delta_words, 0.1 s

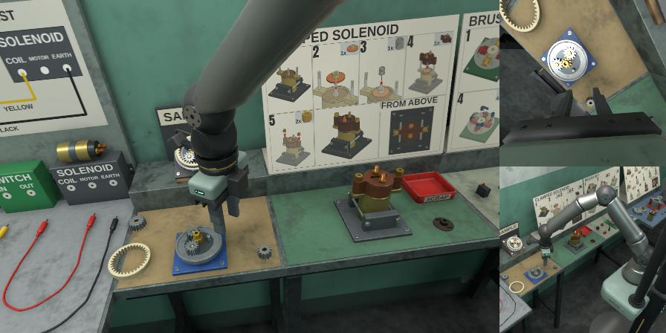R -72 401 412, 0 100 0, 48 0 88, 38. Camera 488, -4 57 82, 100 7 0

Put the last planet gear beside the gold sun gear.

R right 31 down 4 near 7 ccw 9
